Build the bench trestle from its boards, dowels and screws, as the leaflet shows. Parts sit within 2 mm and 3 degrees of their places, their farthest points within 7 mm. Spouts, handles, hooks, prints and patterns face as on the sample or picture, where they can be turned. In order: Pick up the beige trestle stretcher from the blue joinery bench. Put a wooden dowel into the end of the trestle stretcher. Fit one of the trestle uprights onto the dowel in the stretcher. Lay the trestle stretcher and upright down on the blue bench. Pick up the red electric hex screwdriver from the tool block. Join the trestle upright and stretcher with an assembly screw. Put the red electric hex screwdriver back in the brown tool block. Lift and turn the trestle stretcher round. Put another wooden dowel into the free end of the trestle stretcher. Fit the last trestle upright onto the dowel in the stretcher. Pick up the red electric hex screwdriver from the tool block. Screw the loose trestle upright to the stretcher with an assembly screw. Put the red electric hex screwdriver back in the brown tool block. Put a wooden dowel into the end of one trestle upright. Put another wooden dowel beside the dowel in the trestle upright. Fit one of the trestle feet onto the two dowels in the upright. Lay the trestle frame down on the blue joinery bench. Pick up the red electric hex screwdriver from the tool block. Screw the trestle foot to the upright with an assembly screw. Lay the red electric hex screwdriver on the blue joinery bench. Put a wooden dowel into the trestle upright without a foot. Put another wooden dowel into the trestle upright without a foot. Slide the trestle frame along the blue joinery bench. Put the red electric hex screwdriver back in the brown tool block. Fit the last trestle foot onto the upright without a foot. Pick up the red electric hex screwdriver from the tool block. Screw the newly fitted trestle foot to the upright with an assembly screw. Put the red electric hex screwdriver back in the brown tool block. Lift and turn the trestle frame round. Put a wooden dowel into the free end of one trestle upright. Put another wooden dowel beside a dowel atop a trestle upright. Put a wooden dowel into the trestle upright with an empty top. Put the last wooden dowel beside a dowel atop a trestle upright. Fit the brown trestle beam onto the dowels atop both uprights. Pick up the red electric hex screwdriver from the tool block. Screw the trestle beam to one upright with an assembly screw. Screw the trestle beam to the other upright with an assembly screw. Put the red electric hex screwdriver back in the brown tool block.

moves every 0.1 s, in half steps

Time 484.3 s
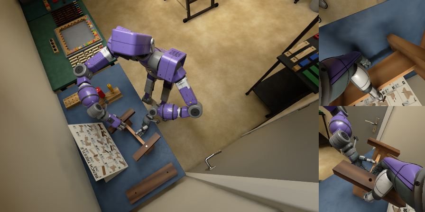C568 R417780333511597523574508433063t515508624i521585625m504586626r487586621e362730403 L444804313430500429500400500090t515506624i521400626m504400625r487400622e546763347

L489500487e489500492
hold
hold
Lt500497500i500502500m500502500r500502500
Lt500495500i500504500m500505500r500505500
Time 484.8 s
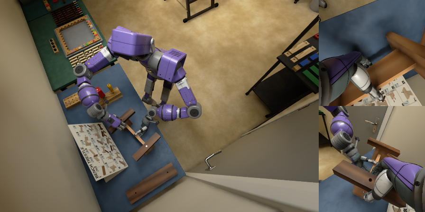C568 R417780333511597523574508433063t515508624i521585625m504586626r487586621e362730403 L443804312430500429500400500089t515505624i521401626m504401625r487400622e545763346

Lt500495500i500504500
Lt499495500i500504500m500505500r500505500
Lt499495500i500504500m500505500r500505500
Lt500495500i500504500m500505500r500505500
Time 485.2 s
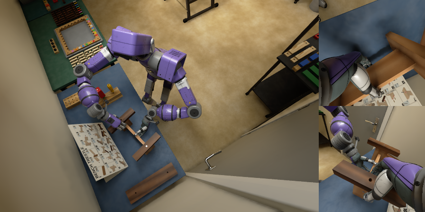C568 R417780333511597523574508433063t515508624i521585625m504586626r487586621e362730403 L443804312430500429500400500077t515499624i521407626m504407625r488407622e545763346

Lt500495500i500504500m500505500r500505500
Lt500496500i500504500m500505500r500505500
Lt500501500i500504500m500505500r500505500
Lt500501500i500504500m500505500r500505500
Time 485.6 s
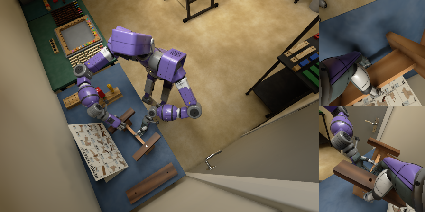C568 R417780333511597523574508433063t515508624i521585625m504586626r487586621e362730403 L443804312430500429500400500069t515496624i521412626m504413626r488413622e545763346

Li500504500m500500499r499500500
Li500504500m500499500r500499500
Lt500491501m500503500r500501500
Lt501471498i500514499m500509499r501504500
Lt503454491i500525497m500515498r500506500
Lt504450487i499529495m500516497r500508499
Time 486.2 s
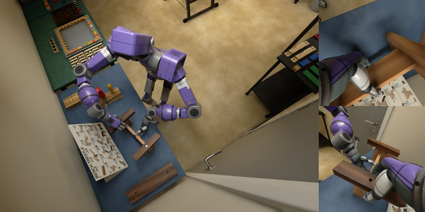C568 R417780333511597523574508433063t515508624i521585625m504586626r487586621e362730403 L443804312430500429500400500064t515493625i521414625m504414625r487414622e545763346

Lt504450486i499530495m500517497
hold
Lr501508500
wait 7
L499502502
hold
hold
R498480495
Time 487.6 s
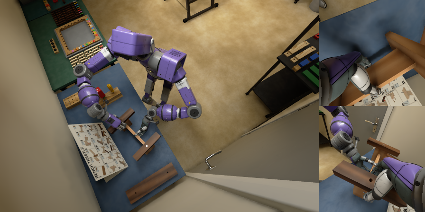C568 R417780333511597523574508433063t515508624i521585625m504586626r487586621e362730403 L443804312430500429500400500063t515493625i521415626m504415625r488414622e545764346

R494460490498500499500
R491454495487498495500
R488464505475494491500
R485470510468492488500
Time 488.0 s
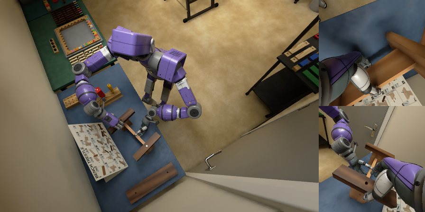C568 R416771332514598514575499434063t515508624i521585625m504586626r487586621e359728407 L443804312430500429500400500063t515493625i521415626m504415625r488415622e545764346

R484476514466492487500
R483480518466494487500
R484480521466494487500
R482480525467492489500
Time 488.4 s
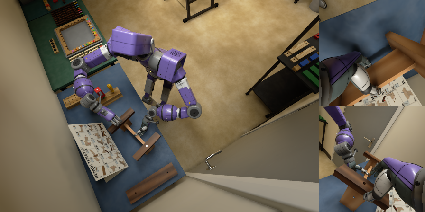C568 R413767335523597490577476441062t515508624i521585625m504586626r487586621e353733419 L443804312430500429500400500063t515493625i521415626m504415625r488415622e545764346

R480482525467492489500
R479482527465492488500
R480482530464492490500
R479482532465492493500
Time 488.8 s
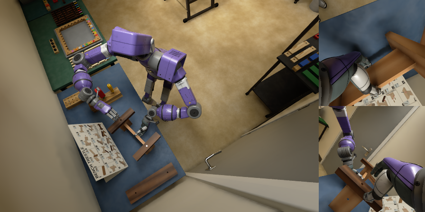C568 R409762340531589467578457454062t515508624i521585625m504586626r487586621e350738433 L443804312430500429500400500063t515493625i521415626m504415625r488415622e545764346

R476482533466492491500
R475484534465492493500
R472486535465494493500
R471486537464492495500
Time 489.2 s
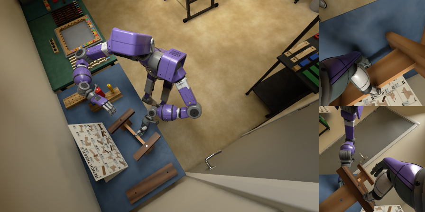C568 R404758347537577448577443472062t515508624i521585625m504586626r487586621e350742447 L443804312430500429500400500063t515493625i521415626m504415625r488415622e545764346

R470486536464492495500
R470488536465490497500
R469490538465490497500
R466492539464490499500
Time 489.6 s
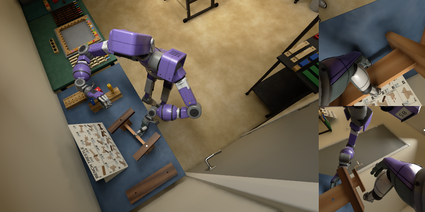C568 R398754354543559432576436493062t515508624i521585625m504586626r487586621e352746459 L443804312430500429500400500063t515493625i521415626m504415625r488415622e545764346

R462494541464490499500
R460494542465490502500
R456498545464490504500
R453502550466490505500
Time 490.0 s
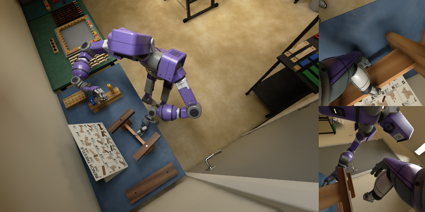C568 R389752363548540422577438515062t515508624i521585625m504586626r487586621e354747467 L443804312430500429500400500063t515493625i521415626m504415625r488415622e545764346

R450506555468488505500e504488527
R448510560467488507500
R444516568465488511500
R443524574468490513500
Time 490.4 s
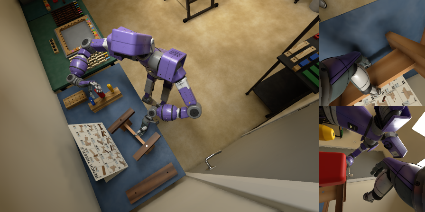C568 R378753376553522418578448536062t515508624i521585625m504586626r487586621e355744473 L443804312430500429500400500063t515493625i521415626m504415625r488415622e545763346

R442532580469490515500
R442542583468492517500
R447550583469492520500
R456560574471496521500
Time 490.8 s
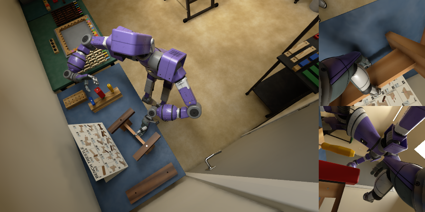C568 R366761394555509417580468550062t515508624i521585625m504586626r487586621e356741478 L443804312430500429500400500063t515493625i521415626m504415625r488415622e545763346

R467570562473498522500
R484580543474500523500 Lt502450486m501516497r500507499
R498584526476502524500
R505570507483502518500
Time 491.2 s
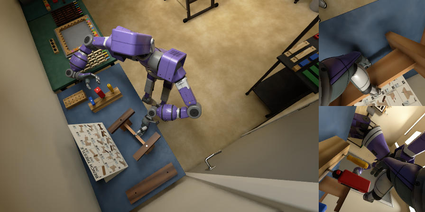C568 R362776403554501416584492554062t515508624i521585625m504586626r487586621e358746479 L443804312430500429500400500063t515493625i521415626m504415625r487415622e545763346

R507552499488502514500
R506526497
hold
hold
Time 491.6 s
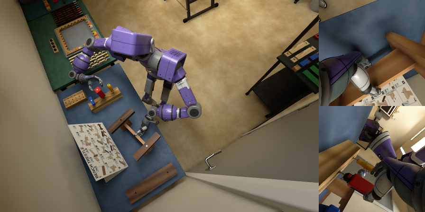C568 R363783403553499415585500553062t515508624i521585625m504586626r487586621e360750479 L443804312430500429500400500063t515493625i521415626m504415625r487415622e545763346

hold
R511498483502500501500
R523498465
R533498452
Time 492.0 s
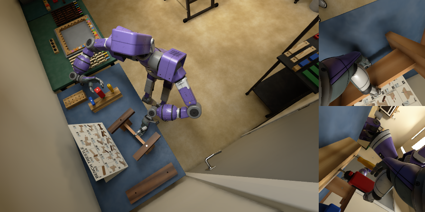C568 R366782398553500415585500553062t515508624i521585625m504586626r487586621e360750478 L443804312430500429500400500063t515493625i521415626m504415625r487415622e545763346

R535500446t500503500i500498500m500497500r500497500
R535502446t500505500i500495500m500495500r500495500
R531500451m500495500r500495500
R527500458t500504500i500495500m500495500r500495500
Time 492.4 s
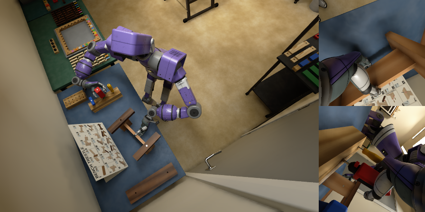C568 R373782387553500415585500553054t515512624i521581625m504581626r488581621e360756474 L443804312430500429500400500063t515493625i521415626m504415625r487415622e545763346

R520500467t500504500i500495500m500495500r500495500
R512500482t500504500i500495500m500495500r500495500
Rt500504500i500495500m500494500r500495500
Rt500504500i500495500m500494500r500496500
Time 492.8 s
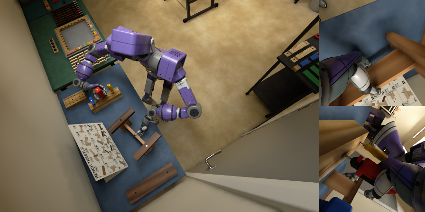C568 R375782384553500415585500553044t515516624i521576626m504575626r488576621e361758472 L443804312430500429500400500063t515493625i521415626m504415625r487415622e545763346

Rt500504500i500495500m500494500r500496500
Rt500504500i500495500m500494500r500496500
Rt500504500i500494500m500494500r500496500
Rt500504500i500494500m500494500r500496500
